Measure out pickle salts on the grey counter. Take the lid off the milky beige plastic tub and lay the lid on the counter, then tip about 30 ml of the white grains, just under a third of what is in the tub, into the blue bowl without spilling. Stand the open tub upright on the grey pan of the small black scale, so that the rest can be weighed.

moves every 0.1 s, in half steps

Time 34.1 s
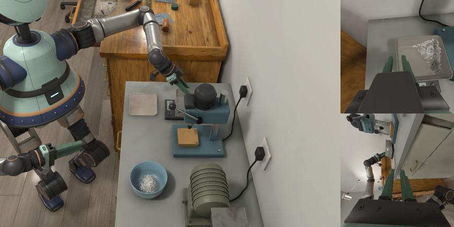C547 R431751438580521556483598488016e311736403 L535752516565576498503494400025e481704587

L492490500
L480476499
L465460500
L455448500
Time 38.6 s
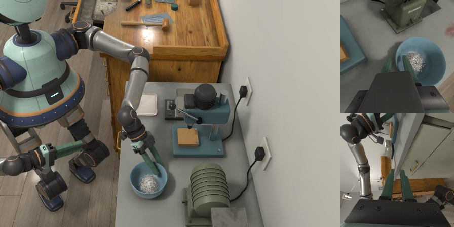C547 R431751438580521556482598488016e311736403 L504755417551576460454485413031e480704512

L500500500
L500500500500502500470
hold
hold
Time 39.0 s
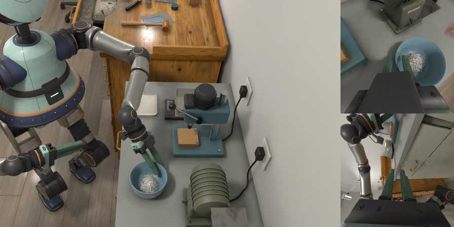C547 R431751438580521556483598488016e311736403 L504755417551576460453485413022e480704512

hold
hold
hold
hold
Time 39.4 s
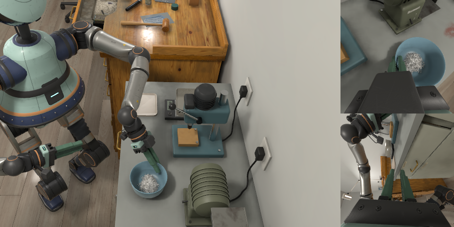C547 R431751438580521556483598488016e311736403 L504755417551576459453485413006e480704512

L500502502500500500500
hold
hold
hold
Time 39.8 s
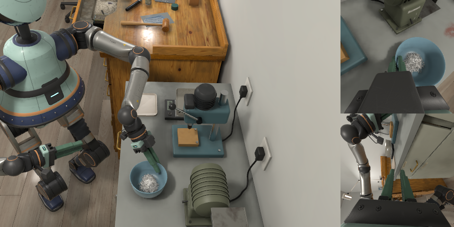C547 R431751438580521556483598488016e311736403 L504755417551576459453485413006e480704512

L500488500
L500472502
L495454511
L490446526502498498500
